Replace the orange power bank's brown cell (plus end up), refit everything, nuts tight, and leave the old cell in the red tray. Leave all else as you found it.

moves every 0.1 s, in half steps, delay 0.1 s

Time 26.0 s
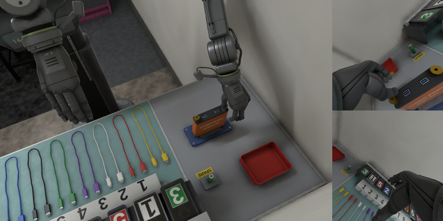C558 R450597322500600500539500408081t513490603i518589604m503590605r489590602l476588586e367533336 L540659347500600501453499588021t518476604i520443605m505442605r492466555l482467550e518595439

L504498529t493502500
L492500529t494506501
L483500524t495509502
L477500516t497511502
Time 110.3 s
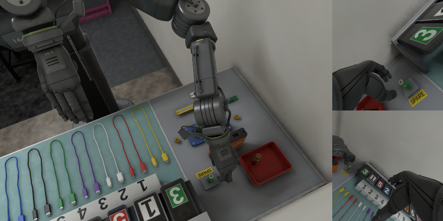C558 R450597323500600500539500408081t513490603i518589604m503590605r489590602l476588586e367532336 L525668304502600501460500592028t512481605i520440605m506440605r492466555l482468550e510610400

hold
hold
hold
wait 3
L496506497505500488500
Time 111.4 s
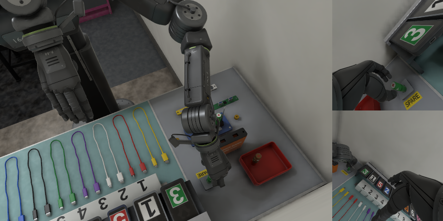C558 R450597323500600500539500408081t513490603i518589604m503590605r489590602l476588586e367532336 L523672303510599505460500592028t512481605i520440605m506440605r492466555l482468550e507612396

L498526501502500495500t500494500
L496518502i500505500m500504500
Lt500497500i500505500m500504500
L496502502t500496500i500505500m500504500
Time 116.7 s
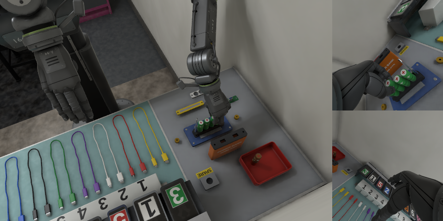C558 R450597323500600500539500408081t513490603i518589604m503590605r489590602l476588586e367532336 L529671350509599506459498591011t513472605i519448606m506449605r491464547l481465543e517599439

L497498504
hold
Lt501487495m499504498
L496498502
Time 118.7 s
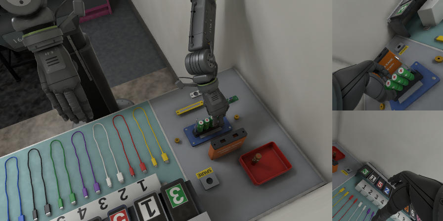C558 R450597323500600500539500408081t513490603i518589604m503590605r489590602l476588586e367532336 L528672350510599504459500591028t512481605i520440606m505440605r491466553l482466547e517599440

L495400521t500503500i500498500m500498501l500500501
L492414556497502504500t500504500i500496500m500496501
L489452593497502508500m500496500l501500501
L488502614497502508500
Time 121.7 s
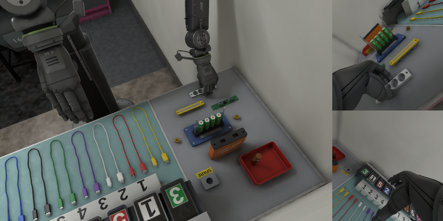C558 R450597323500600500539500408081t513490603i518589604m503590605r489590602l476588586e367532336 L525688391501600500461500592020t513480605i520447605m505447605r491466555l482468550e512587460

Lt502474490i498514495m499510495
Lt503476491m499511495l501500498
L498490501r500500498l501500498
L497474499i497514495r500500498
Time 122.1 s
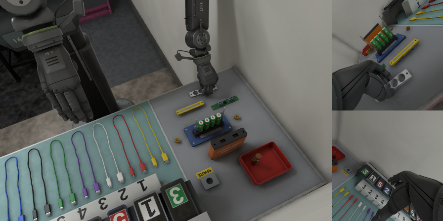C558 R450597323500600500539500408081t513490603i518589604m503590605r489590602l476588586e367532336 L525688391501600500461500592016t511476604i521448606m505446605r491466553l482468548e512587460

L499458494t503480492i497512496r500500498l500500498
L498440483e490478521
L497428463r500500498l500500498
L498424438
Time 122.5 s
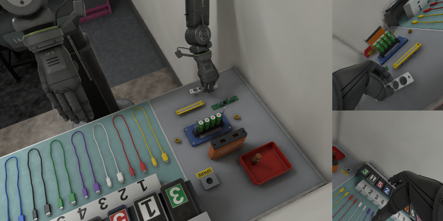C558 R450597323500600500539500408081t513490603i518589604m503590605r489590602l476588586e367532336 L525683390501600501460500592011t510474604i520452605m505448604r492466551l482467546e511584462

L497422419
L498420404r500499498l500499499
L498420395
L498420391
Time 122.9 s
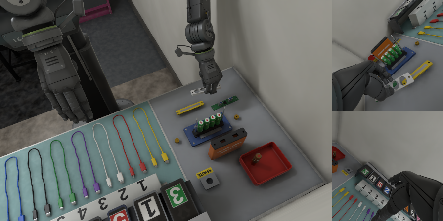C558 R450597323500600500539500408081t513490603i518589604m503590605r489590602l476588586e367532336 L525670378501600501460500592011t510473604i520452605m505448604r492466549l482467544e511584461

L497426389
L497436392
L498454403
L499476422
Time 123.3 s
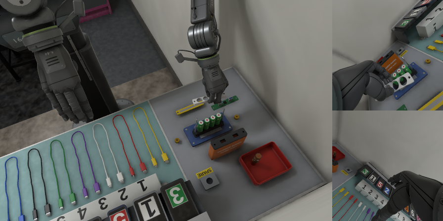C558 R450597323500600500539500408081t513490603i518589604m503590605r489590602l476588586e367532336 L525658359500600501461499592011t510473604i520452605m505448604r492465548l482466544e515589452

L498492447
hold
hold
hold
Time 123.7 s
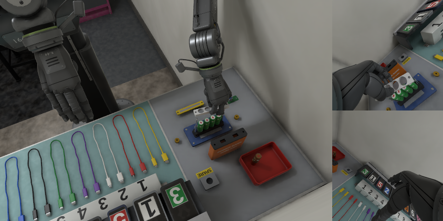C558 R450597323500600500539500408081t513490603i518589604m503590605r489590602l476588586e367532336 L526655349500600501461499592011t510473604i520452605m505448604r492465548l482466544e517594444

hold
hold
hold
L499500498504492500500
L501498497508484503500
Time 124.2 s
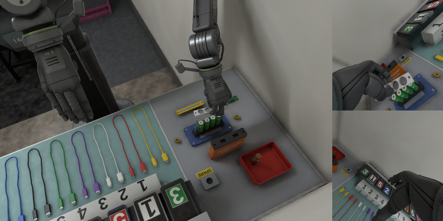C558 R450597323500600500539500408081t513490603i518589604m503590605r489590602l476588586e367532336 L525655348500600500461500592011t510473604i520452605m505448604r492465548l482466544e517594443

L500498496511478503500
L500498496511478503500
L500498496511478503500
L502498495511478503500
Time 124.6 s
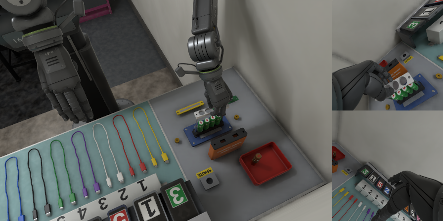C558 R450597323500600500539500408081t513490603i518589604m503590605r489590602l476588586e367532336 L526656348498600505452494587011t510473604i520452605m505448604r492465548l482466544e517595440

L500498496506484504500
hold
hold
hold
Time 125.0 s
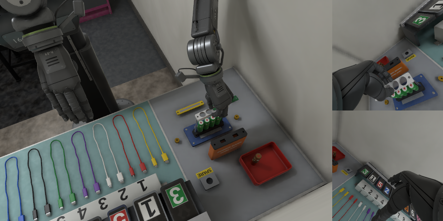C558 R450597323500600500539500408081t513490603i518589604m503590605r489590602l476588586e367532336 L526656347496599510443490582011t510473604i520452605m505448604r492465548l482466544e518596437

hold
L496504502503500501500
L498510501505500504500
L498512501
L499512503
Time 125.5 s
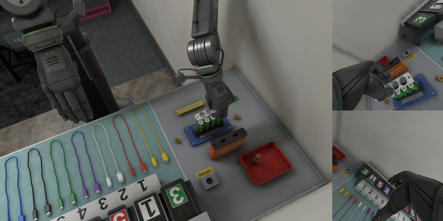C558 R450597323500600500539500408081t513490603i518589604m503590605r489590602l476588586e367532336 L526656347495599511443488582011t510473604i520452605m505448604r492465548l482466544e518597437

L497512504
L497512504
L498512501
hold
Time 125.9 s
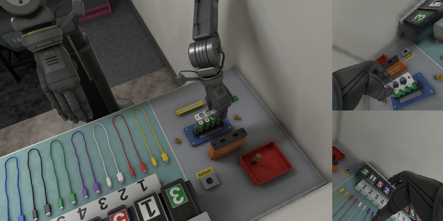C558 R450597323500600500539500408081t513490603i518589604m503590605r489590602l476588586e367532336 L526658347493599512444487581011t510474604i520452605m505449604r492465548l482466544e518597436

L498500501
hold
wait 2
L498512501
L498528501
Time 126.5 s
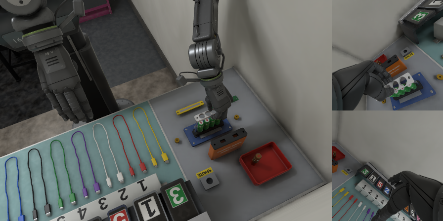C558 R450597323500600500539500408081t513490603i518589604m503590605r489590602l476588586e367532336 L526659347493599512444487581011t510474604i520452605m505449604r492465548l482466544e518598436

L498540501
L497552504
L498548501
L498534501
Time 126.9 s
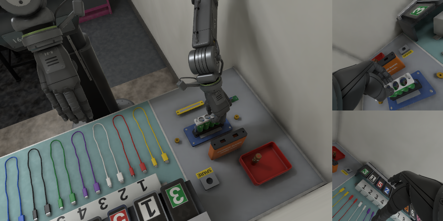C558 R450597323500600500539500408081t513490603i518589604m503590605r489590602l476588586e367532336 L526666347493599512444486581011t510474604i520452605m505449604r492465548l482466544e517600435

L496526502
L496522502m500507497r500499499l500499500
L498514501t504486495i499503498m500503498r500500501l500500501
Lt503500500i500492501m500494501r500501505l500501503
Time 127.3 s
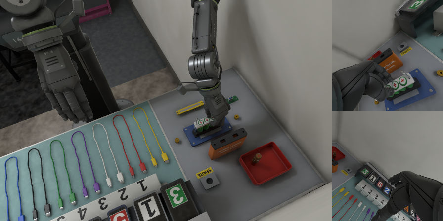C558 R450597323500600500539500408081t513490603i518589604m503590605r489590602l476588586e367532336 L526670347493599512444487581011t510474604i520452604m505449604r492465548l482466544e517601434

Lt503510501i501485501m500488502r500501504l501501506
Lt503512501i501484501m500487502
Lt502513501i500490500r500500502
Lt502511500m500497500
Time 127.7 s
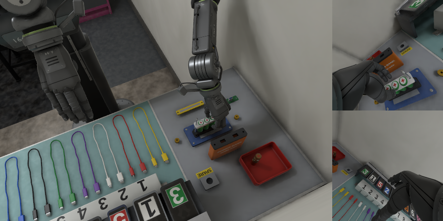C558 R450597323500600500539500408081t513490603i518589604m503590605r489590602l476588586e367532336 L526671347493599512443487581031t512482604i520438605m505438605r492466552l482467549e517602434

Lt501505500r500500502l500500501
Lt500499500r500500502
hold
Lt499497500r500500502
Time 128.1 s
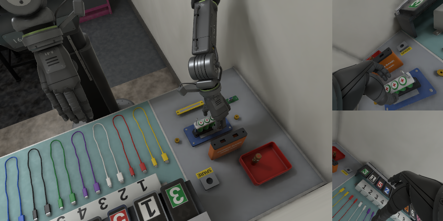C558 R450597323500600500539500408081t513490603i518589604m503590605r489590602l476588586e367532336 L526671347493599512443487581039t513488604i520436605m505436605r492466554l482467550e517602434

L496484502r500500501
L496462502
L485450519497504499500t500499500
L464452548494512496500
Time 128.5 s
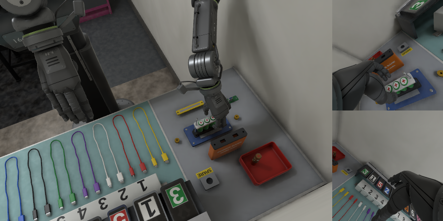C558 R450597323500600500539500408081t513490603i518589604m503590605r489590602l476588586e367532336 L526668347493599511443487581037t512486604i520436605m505436605r492466555l482467550e517601435

L444474580490518494500
L430500601485524492500t501493499i500503500m500504499r500500499l500500499
L430536601486524494500t500498500i500502500m500502500r499500500l500501500
L438572585487522496500t500495500i500502500m500502500r499500500l500500499
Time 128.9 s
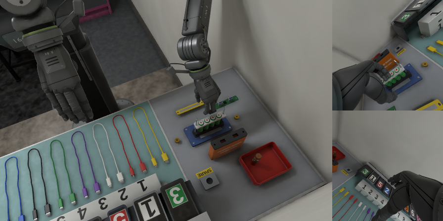C558 R450597323500600500539500408081t513490603i518589604m503590605r489590602l476588586e367532336 L518665360499600505451495587032t513482604i520437605m505438605r492466555l482467550e516594446

L451592563492516497500t501488498i499506499m500506499r500500498l500500499
L465588542496512500500t500498500i500501500m500501500r501500500l500499500
L477564525t500503500l500500501
L488536515t499507501
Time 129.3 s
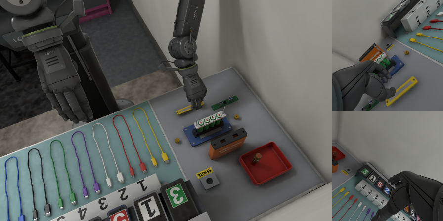C558 R450597323500600500539500408081t513490603i518589604m503590605r489590602l476588586e367532336 L511678369500600501460500591022t513476603i519441605m505441605r492466554l482467549e515592452

Lr500500501
hold
hold
hold
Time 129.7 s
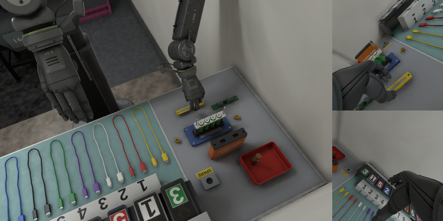C558 R450597323500600500539500408081t513490603i518589604m503590605r489590602l476588586e367532336 L510681371500600501460500592030t513482604i520439605m505440605r492466555l482467550e515593452

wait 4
L500512500
L500526500t500497500i500502500m500502500
L500534500t500495500i500504500m500504500
L498530501i500504500m500504500
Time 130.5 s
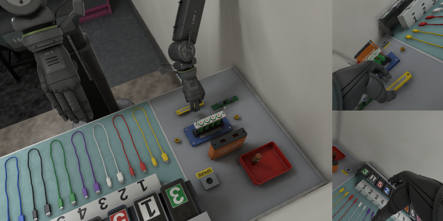C558 R450597323500600500539500408081t513490603i518589604m503590605r489590602l476588586e367532336 L511683370500600500460500592029t513481604i520440605m505440605r492466556l482467550e515594451

Lt500496500i500504500m500504500
L498508501t500496500i500504500m500505500
Li500504500
Lt500497500i500504500m500505500
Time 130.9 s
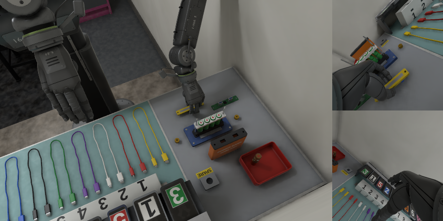C558 R450597323500600500539500408081t513490603i518589604m503590605r489590602l476588586e367532336 L511687370500600501460500592019t513476604i520445605m505445605r492466556l482467550e515597450

Lt500501500i500505500m500499500
Lt500498500i500501500m500501500
Lt501490497i499503499m500504498r500500499l501500499
Lt502482495i499505498m500508497r500500497l501500498
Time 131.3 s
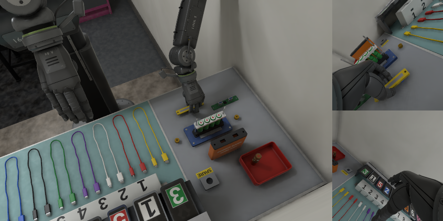C558 R450597323500600500539500408081t513490603i518589604m503590605r489590602l476588586e367532336 L511687370500600501460500592016t513476605i520448606m505447605r492466556l482467550e515597449

Lt502482493i499507497
Lt501483494i499509497m499509496l501500498
L496496502r500500498l500500498
L496482502r500500498
